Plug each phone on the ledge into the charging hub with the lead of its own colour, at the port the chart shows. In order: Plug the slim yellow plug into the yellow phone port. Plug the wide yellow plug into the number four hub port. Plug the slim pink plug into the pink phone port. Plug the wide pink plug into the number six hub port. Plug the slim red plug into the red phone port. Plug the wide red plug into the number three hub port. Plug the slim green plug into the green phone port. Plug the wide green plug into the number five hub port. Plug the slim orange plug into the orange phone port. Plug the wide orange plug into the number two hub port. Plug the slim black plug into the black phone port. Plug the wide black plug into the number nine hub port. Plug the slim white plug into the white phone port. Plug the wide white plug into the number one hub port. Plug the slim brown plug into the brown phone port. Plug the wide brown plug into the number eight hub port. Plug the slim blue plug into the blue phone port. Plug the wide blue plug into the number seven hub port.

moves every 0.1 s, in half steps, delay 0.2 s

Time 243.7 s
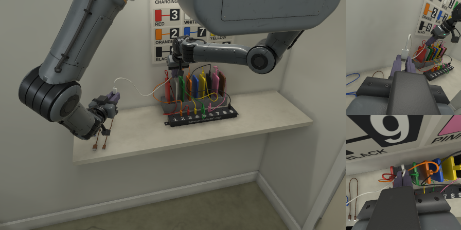C533 R501639544486587548596500527017e574580459 L441635487525500597597500475015e436569372

R501492496 L510500504
R504478487 L526504508500506500500
R512466470501498501500 L550508514501512499500
R515460448504492501500 L576512521500518500500
R521466427507486501500 L594514525500524500500
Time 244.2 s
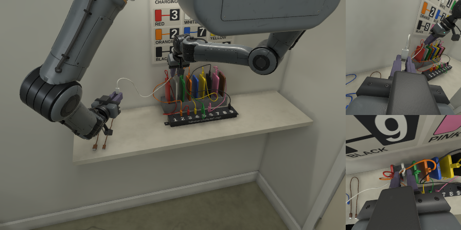C533 R502634539485586549596501528021e577582457 L448636489531500595595500469015e436570374

R524474410510480504500 L599516526500524500500
R512482402509474503500 L584514521500520500500
R494484401507466501500 L561510513499516499500
R466484414503464500500 L533504509500510500500
R446488428499464499500
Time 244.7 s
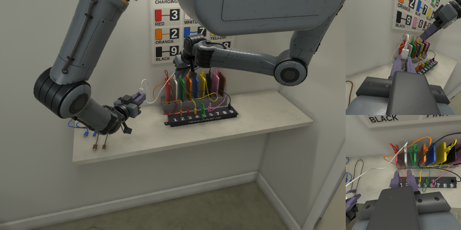C533 R505628516473582550588500548021e597587448 L469639494547499588588500453015e437574383

R431488442497462497500 L501500501
R426490445496462496500
R425490449494462495500
R425490449494462495500
R429500456496466496500
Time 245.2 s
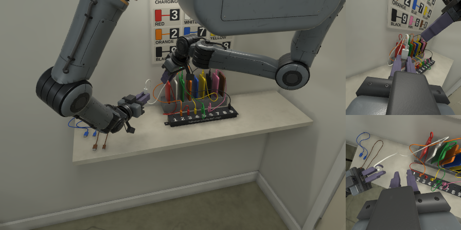C533 R487625500460585536566499575021e590587443 L471639495548499588588500452015e438574384

R435518470496474499500
R449532488496484499500
R466536501
R482532508e488496513
R490524507e498498517
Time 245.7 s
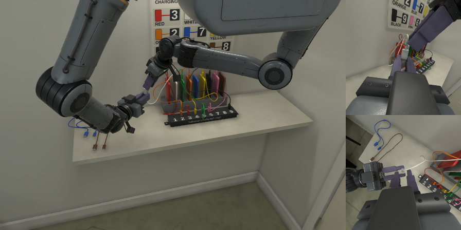C533 R472630493457587524549500587021e577585440 L471639495548499588588500452015e438574384

R495516506e499498510
hold
hold
hold
R499500501500500500479 L500500500
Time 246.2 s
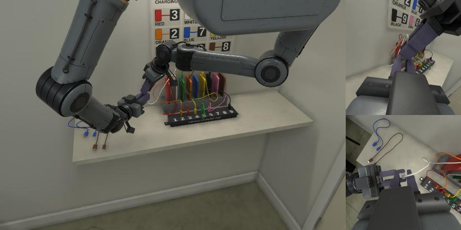C533 R470634494456587524549500587021e576584443 L471639495548499588588500452015e438574384

hold
hold
hold
hold
hold
hold
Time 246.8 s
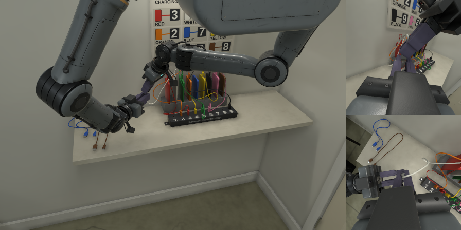C533 R470634494456587524549500587007e576584443 L471639495548499588588500452015e438574384

hold
hold
hold
L500500500500500500514
L500500500500500500511
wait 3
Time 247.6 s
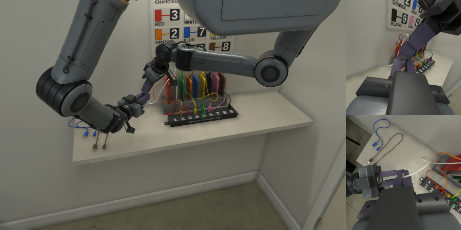C533 R470634494456587524549500587007e576584443 L471639495548499588588500452016e438574384

hold
L495500490500500500494
L486500474
R507500501501504501500 L473506461492498500500
R518502501501508501500 L462518456479494505500
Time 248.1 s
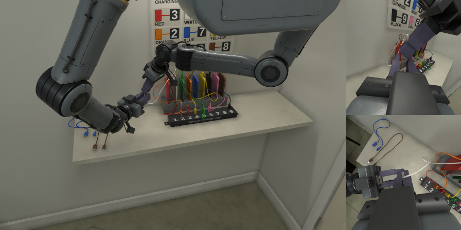C533 R470634495456587524549500587007e576584443 L470639493548499588588500452020e437573382

R537506504503518503500 L458526461471492508500
R555508508504528504500 L462528473466492507500e464466474
R568508512504532504500 L468528484465490508500
R573508513504534504500 L470528486465490508500
R571512512504536504500 L470530483463490507500
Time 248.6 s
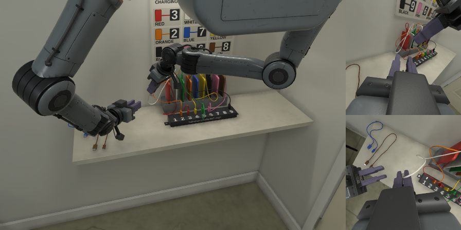C533 R480635496459585534563500578007e587587442 L460645484542523588591494458020e429565374

R570518513504536504500 L467530486464490510500
R563528517503536503500 L468528487464490510500
R556542522500536500500 L468528484463490507500
R538560527499534499500 L467528483463490507500
R517580532494532497500 L470528483465490508500
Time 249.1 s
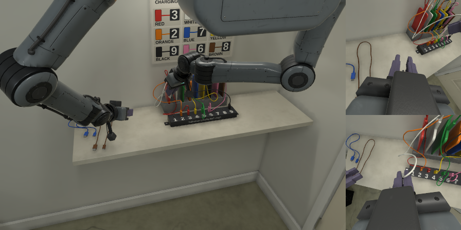C533 R498640500470582548585500553007e596587441 L452653480531555578595489470020e423559373

R503586532493526496500 L470526483464492510500
R495578528493520496500 L467526483464492510500
R494560521493514499500 L467526483465490508500
R495538512494508500500 L470526480463490507500
R499520504497504500500 L471524481463490507500
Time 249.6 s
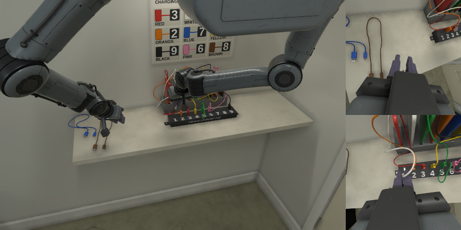C533 R501662508485586549596500529007e581586441 L442661474517582554598489485020e419557378

L470524480464490510500
L470526480464490510500
L471524481463490507500
L470522480463490507500
L471522478463492507500
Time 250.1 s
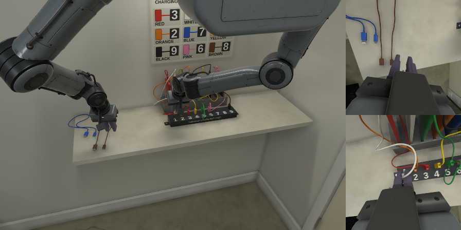C533 R501665509486586548596501527007e579585442 L433668469506597524600494497020e419560388

L475520483469492507500
L483514489478494506500
L491508492486496503500
L496502496493498502500
hold
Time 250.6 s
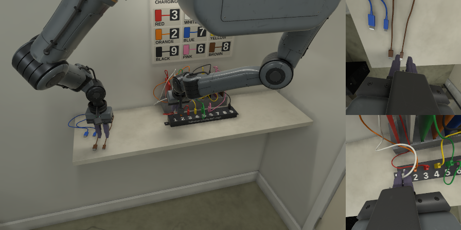C533 R501665509486586549596501527007e580585442 L427672465500600501600500504020e422565399

hold
hold
hold
R501510501 L501508493
R500520503500500497500 L501518484
R500524506 L500532473
